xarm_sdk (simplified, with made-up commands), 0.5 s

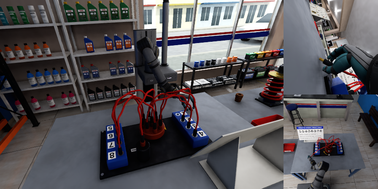R 535 97 28, 71 8 -70, 45 72 53, 28, tips 13 19 105, 18 59 105, 4 60 105. Base. Camera 1155 -344 531, -86 19 -48, 24 97 -5
arm.set_servo_cartesian([534.9, 97.3, 28.3, 142.6, 28.3, 127.9])
arm.set_gripper_position(294)
arm.move_thumb(12.6, 19.1, 104.7)
arm.move_index(17.6, 59.2, 105.3)
arm.move_middle(3.6, 59.9, 105.5)
base.move(0.0, 0.0, 0.0)

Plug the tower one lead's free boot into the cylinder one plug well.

arm.set_servo_cartesian([535.0, 97.2, 28.2, 142.7, 28.3, 128.0])
arm.set_gripper_position(129)
arm.move_thumb(12.7, 27.2, 104.7)
arm.move_index(17.6, 51.0, 105.3)
arm.move_middle(3.7, 50.2, 105.6)
base.move(0.0, 0.2, 0.0)
